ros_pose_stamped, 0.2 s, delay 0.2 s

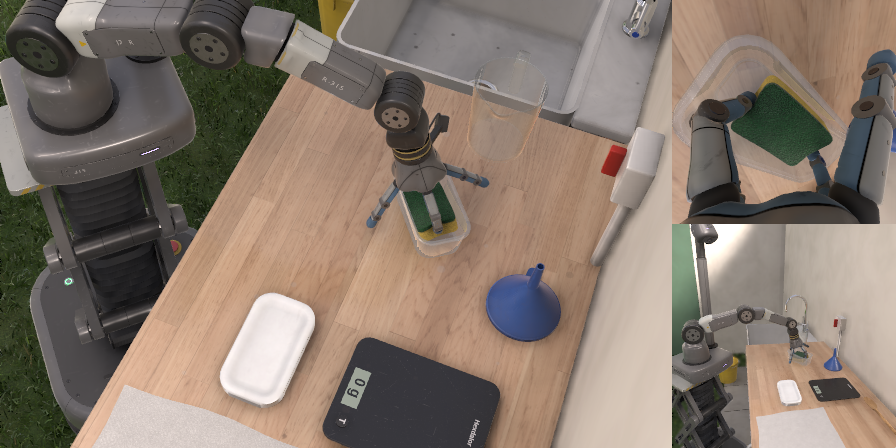R 394 470 43, 23 21 -95, 97 -17 19, 77, tips 0 -46 123, 95 0 110, 0 45 124, -95 0 110. Camera 1084 -30 1224, -50 25 -83, 39 92 3
pose: {position: {x: 0.3945, y: 0.4704, z: 0.0427}, orientation: {x: -0.750, y: -0.642, z: -0.158, w: 0.008}}
gripper: {position: 0.0775}
thumb: {thumb_x: 0.0000, thumb_y: -0.0463, thumb_z: 0.1235}
index: {index_x: 0.0947, index_y: 0.0000, index_z: 0.1099}
middle: {middle_x: 0.0000, middle_y: 0.0446, middle_z: 0.1235}
ring: {ring_x: -0.0947, ring_y: 0.0000, ring_z: 0.1099}

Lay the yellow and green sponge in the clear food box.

pose: {position: {x: 0.3945, y: 0.4707, z: 0.0397}, orientation: {x: -0.750, y: -0.643, z: -0.158, w: 0.008}}
gripper: {position: 0.0624}
thumb: {thumb_x: 0.0000, thumb_y: -0.0424, thumb_z: 0.1233}
index: {index_x: 0.0952, index_y: 0.0000, index_z: 0.1102}
middle: {middle_x: 0.0000, middle_y: 0.0385, middle_z: 0.1231}
ring: {ring_x: -0.0943, ring_y: 0.0000, ring_z: 0.1105}
